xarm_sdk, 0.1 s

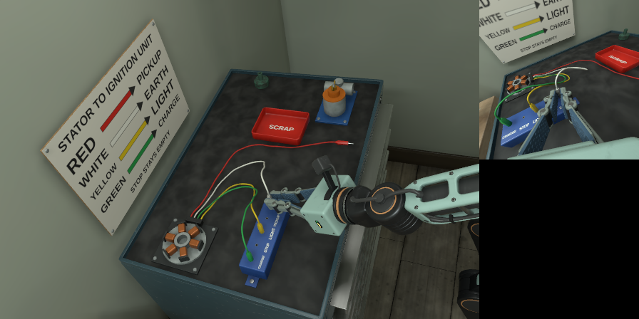R 549 352 1029, 85 -15 -50, -18 -98 0, 9. Camera 264 782 1742, 43 -53 -74, -88 -43 -20
arm.set_servo_cartesian([549.3, 351.7, 1028.9, -179.6, -59.9, -10.8])
arm.set_gripper_position(56)

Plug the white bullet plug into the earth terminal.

arm.set_servo_cartesian([549.3, 351.7, 1020.9, -179.8, -59.6, -10.7])
arm.set_gripper_position(3)
